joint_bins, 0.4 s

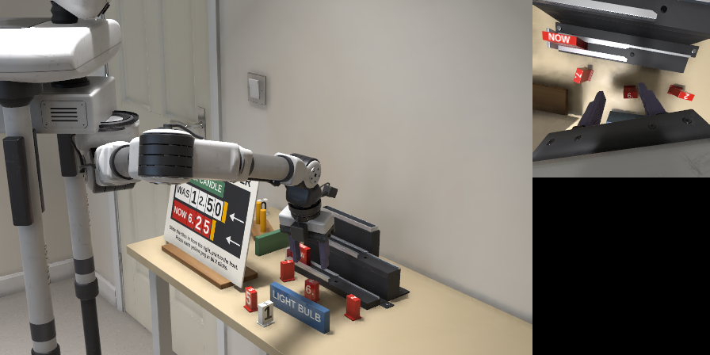R joints 66 108 -100 123 -77 59 -8, 668 4 89, 10 20 -97, 88 -48 -1, 58. Torso joints 673. Base. Camera 617 -1460 753, -3 95 -31, 100 3 0

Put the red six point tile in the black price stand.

128 131 118 124 121 130 154 135 128 128 128 128
